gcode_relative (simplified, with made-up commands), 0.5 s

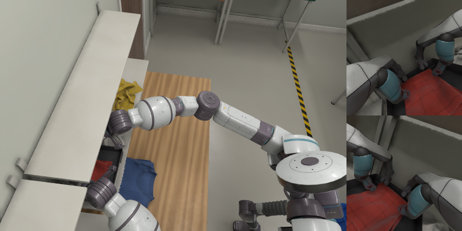R 1075 -40 1133, 27 22 -94, 93 19 32, 28, tips 21 34 153, 30 82 155, 6 82 155. L 1075 71 1134, 27 -23 -93, -93 20 -32, 28, tips 21 -34 153, 30 -82 155, 6 -82 155. Base. Camera 696 450 2194, 0 -59 -81, -99 -9 7

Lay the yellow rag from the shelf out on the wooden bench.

T1 G91 G1 X-6.7 Y-1.5 Z28.5 A0.2 B-2.3 C0.0 S31.3
T1 M100 (thumb) 0.1 -1.9 0.0
T1 M100 (index) 0.1 1.5 0.0
T1 M100 (middle) 0.0 1.5 0.0
T2 G91 G1 X-7.2 Y2.4 Z28.6 A-0.6 B-2.2 C0.0 S31.0
T2 M100 (thumb) 0.0 1.2 0.0
T2 M100 (index) 0.1 -1.5 0.0
T2 M100 (middle) 0.0 -1.5 0.1
